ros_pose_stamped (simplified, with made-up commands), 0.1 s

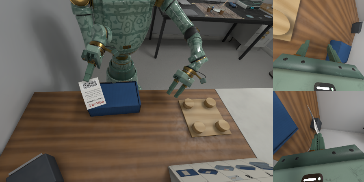R 530 -282 1025, 78 -47 -42, 45 -6 89, 0. L 617 119 887, 31 -59 -74, -13 -80 59, 60. Base. Camera 904 -237 1395, -56 27 -79, 33 94 8
right_pose: {position: {x: 0.5295, y: -0.2823, z: 1.0254}, orientation: {x: 0.693, y: 0.480, z: 0.222, w: 0.491}}
right_gripper: {position: 0.0002}
left_pose: {position: {x: 0.6167, y: 0.1187, z: 0.8873}, orientation: {x: 0.933, y: -0.012, z: 0.171, w: 0.316}}
left_gripper: {position: 0.0604}
base: {forward: 0.0000, left: 0.0000, turn_left: 0.000}

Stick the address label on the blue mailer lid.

right_pose: {position: {x: 0.5083, y: -0.2276, z: 0.9894}, orientation: {x: 0.709, y: 0.427, z: 0.187, w: 0.529}}
left_pose: {position: {x: 0.6165, y: 0.1186, z: 0.8876}, orientation: {x: 0.933, y: -0.012, z: 0.171, w: 0.317}}
base: {forward: -0.0002, left: 0.0001, turn_left: 0.001}
